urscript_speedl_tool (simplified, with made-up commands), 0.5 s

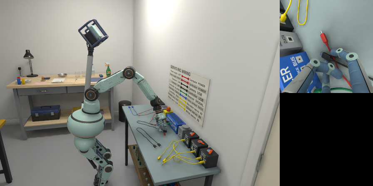R 236 775 1332, 32 85 -43, -50 53 68, 33, tips 0 28 102, 19 10 146, -21 11 146. Base. Camera 795, 1 32 95, 100 -3 0

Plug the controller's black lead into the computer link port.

speedl(in_tool([0.000, 0.000, -0.001, 0.00, 0.00, 0.00]), a=5)
rq_move(204)
set_thumb([0.000, 0.000, 0.000])
set_index([0.000, 0.000, 0.000])
set_middle([0.009, -0.005, -0.004])
set_base([0.000, 0.000, 0.000])
